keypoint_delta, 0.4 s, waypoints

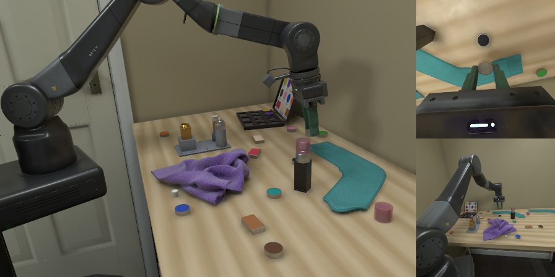R 238 297 841, 14 99 0, -3 0 100, 31. Base. Camera 391, -3 34 94, 100 8 0

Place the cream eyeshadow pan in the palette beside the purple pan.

R473502648505499506503498496 B500500500
